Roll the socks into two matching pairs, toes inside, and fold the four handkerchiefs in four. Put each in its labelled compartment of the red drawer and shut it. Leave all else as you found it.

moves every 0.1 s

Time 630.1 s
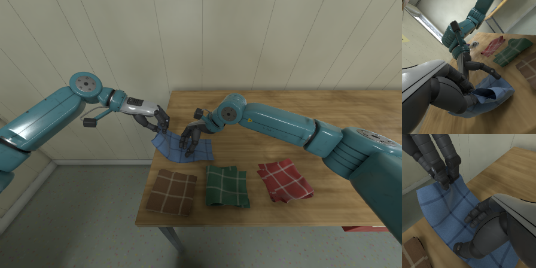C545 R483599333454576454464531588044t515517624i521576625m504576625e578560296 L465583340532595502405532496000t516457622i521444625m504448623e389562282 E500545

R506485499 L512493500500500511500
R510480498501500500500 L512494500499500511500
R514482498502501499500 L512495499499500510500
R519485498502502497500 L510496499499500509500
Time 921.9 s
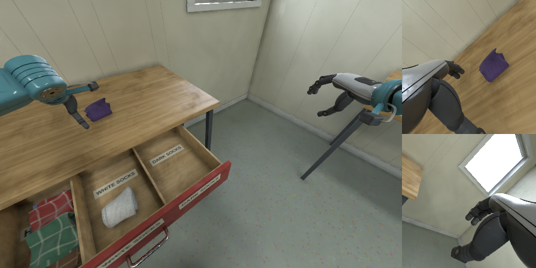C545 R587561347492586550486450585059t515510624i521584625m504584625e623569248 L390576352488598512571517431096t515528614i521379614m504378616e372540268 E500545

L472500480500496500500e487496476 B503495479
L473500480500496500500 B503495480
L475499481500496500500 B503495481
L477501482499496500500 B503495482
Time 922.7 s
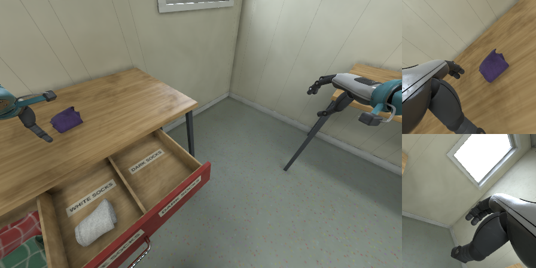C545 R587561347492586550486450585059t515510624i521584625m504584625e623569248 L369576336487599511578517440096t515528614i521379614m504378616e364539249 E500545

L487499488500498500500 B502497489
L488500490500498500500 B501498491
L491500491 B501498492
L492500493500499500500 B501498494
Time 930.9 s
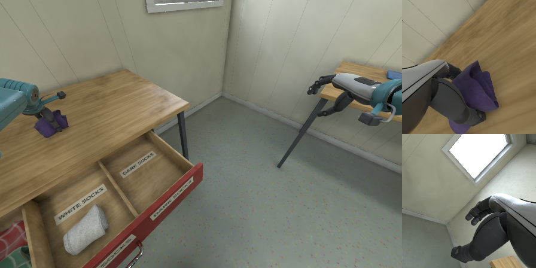C545 R587561347492586550486450585059t515510624i521584625m504584625e623569248 L342602368500600500585500447061t515486625i521413626m504407625e391548287 E500545

Lt500492499i500507499m500508500
Lt500491499i500508499m500508500
Lt501491498i500508499m500509500
Lt501491498i500508499m500509499
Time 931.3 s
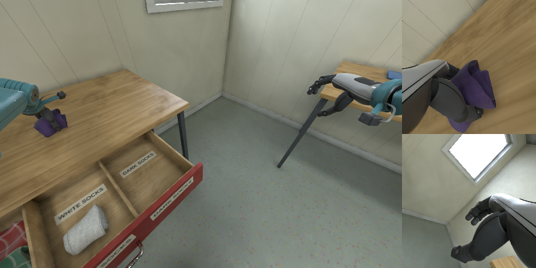C545 R587561347492586550486450585059t515510624i521584625m504584625e623569248 L342602368500600500585500447042t516476623i521422625m504417625e390548287 E500545

Lt500492498i500508499m500508499
Lt500493499i500507500m500506500
Lt500494499i500506499m500505500
Lt500494499i500506499m500505500
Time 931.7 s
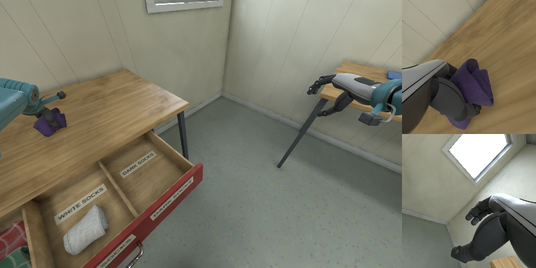C545 R587561347492586550486450585059t515510624i521584625m504584625e623569248 L342602368500600500585500447028t516470622i521429624m504425624e390548287 E500545

Lt500494499i500505499m500505499
Lt500496500m500503500
Lt500499500i500501500
Lt500501501i500500501
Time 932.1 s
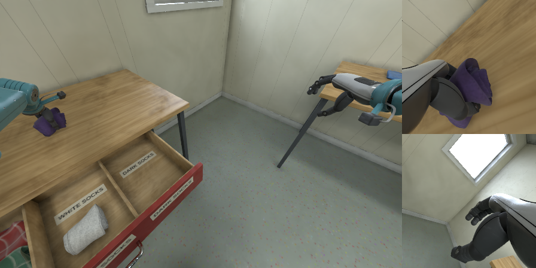C545 R587561347492586550486450585059t515510624i521584625m504584625e623569248 L342602368500600500585500447025t516469623i521430625m504428624e390548287 E500545

Lt500502501
Lt500503501i500500501
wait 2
L501492499m500501501
L501485498
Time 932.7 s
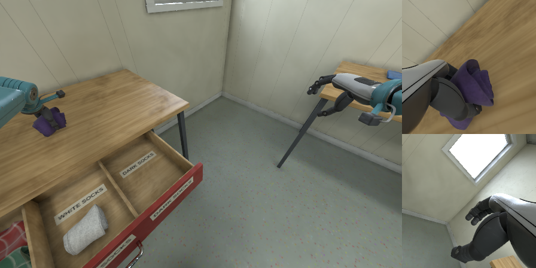C545 R587561347492587550486450585059t515510624i521584625m504584625e623569248 L342600368500600500585500447027t515472624i521430625m504429625e390548287 E500545

L502481497e488489492
L504481497
L506480497
L508480496t500500501
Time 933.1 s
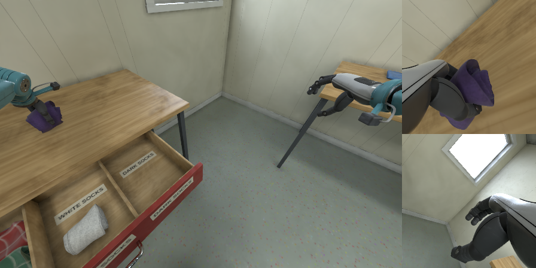C545 R587561347492586550486450585059t515510624i521584625m504584625e623569248 L344592366500600500585500447027t515472624i521430625m504429625e385544283 E500545

L510479495500502500500
L512478494
L516479493500502499500m500501500
L518481492499502499500i500501500
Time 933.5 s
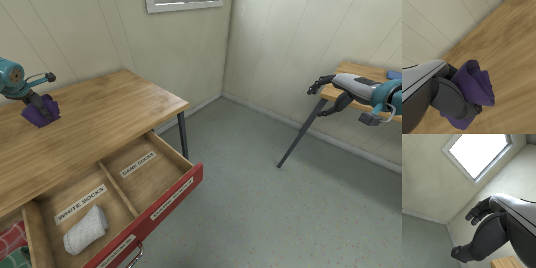C545 R587561348492586550486450585059t515510624i521584625m504584625e623569248 L350583364500600500584500445028t515472625i521430625m504430626e379541277 E500545

L519485491499503500500
L519490492t500498500
L512496494500501499500m500501500
L505499498i500501500
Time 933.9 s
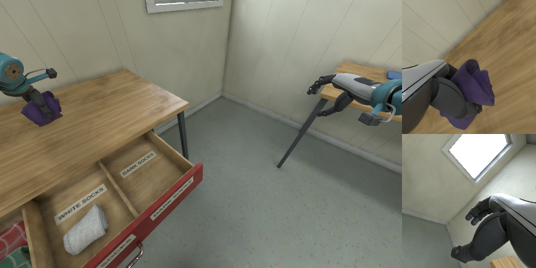C545 R587561348492586550486450585059t515510624i521584625m504584625e623569248 L356579361500600500582500443026t515472625i521431626m504430626e376540273 E500545

Li500502500
Lm500501500
hold
L504499499500501500500t500498499m500502499
L514497496500502500500
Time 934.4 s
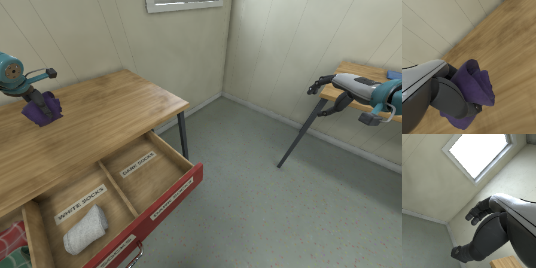C545 R587561347492586550486450585059t515510624i521584625m504584625e623569248 L357579361500600500582500443025t515471625i521432626m504431625e376540273 E500545

L522496493500502500500i500501500m500501500
L527496492500502500500e495495493
L528496493500502500500e497496496
L530496493499503500500
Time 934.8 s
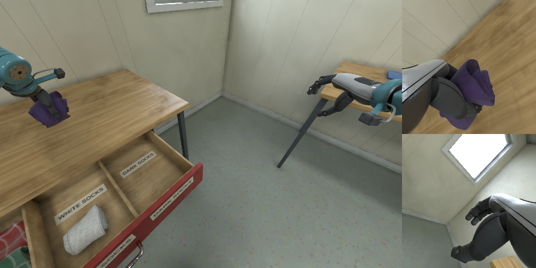C545 R587561347492586550486450585059t515510624i521584625m504584625e623569248 L367578357500600501580501440024t516470624i521432626m504432625e374539270 E500545

L532497493499503500500
L532497493500502500500
L533498493500502499500
L533498493500503499500
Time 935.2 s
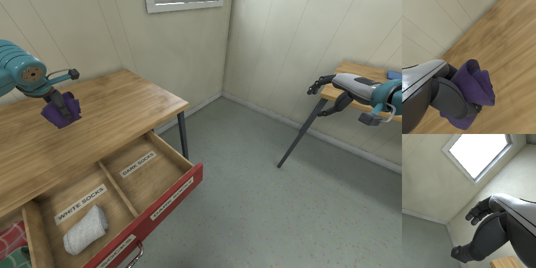C545 R587561348492586550486450585059t515510624i521584625m504584625e623569248 L381577354500600500578501437024t516470624i521432626m504432625e374539270 E500545

L533498493499503500500
L532499492499503500500
L532500491e503497504
L531501490500502499500
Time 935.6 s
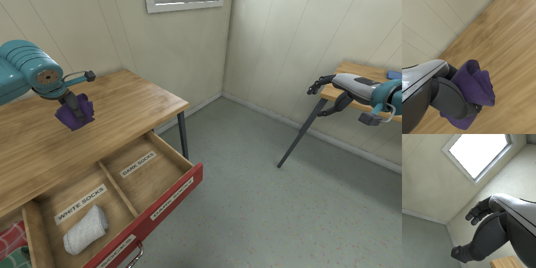C545 R587561348492587550486450585059t515510624i521584625m504584625e623569248 L395576351500600500575500434024t516470624i521432626m504432625e375539272 E500545

L532501490
L533503489499501500500
L533503489499501500500
L533504489
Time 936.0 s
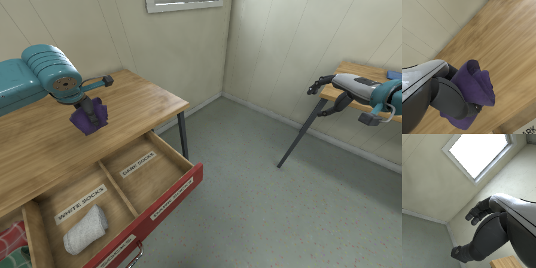C545 R587561348492587550486450585059t515510624i521584625m504584625e623569248 L408577346500600500574500433024t516470624i521432626m504432625e378539276 E500545

L531506489500501500500
L529507489e509500510
L526508490499501500500
L524508491
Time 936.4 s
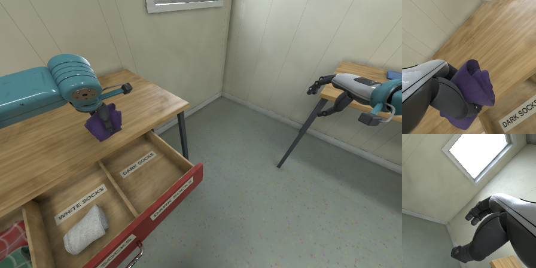C545 R587561348492586550486450585059t515510624i521584625m504584625e623569248 L421580341499600500573501432024t516470624i521432626m504432625e381540280 E500545

L521510491500501499500
L517512492500501499500
L515515493
L513521494
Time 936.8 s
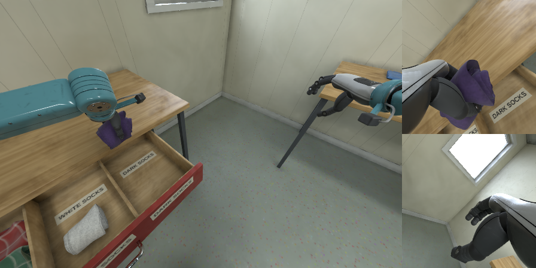C545 R587561348492586550486450585059t515510624i521584625m504584625e623570248 L429585338500600500573500431024t516470624i521432626m504432625e384543283 E500545

L511524495
L509526496
L506525497e503509502
L503523498e502507501
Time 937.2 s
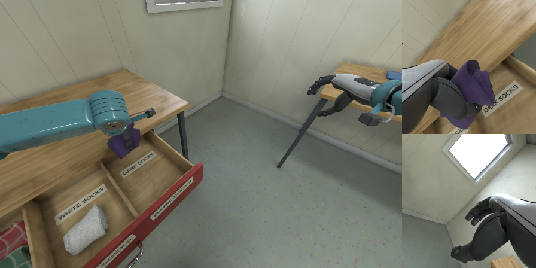C545 R587561348492587550486450585059t515510624i521584625m504584625e623569248 L433596336500600500573500431024t516470624i521432626m504432625e386548284 E500545

L501521499
L500521499
L501520500
L501519500
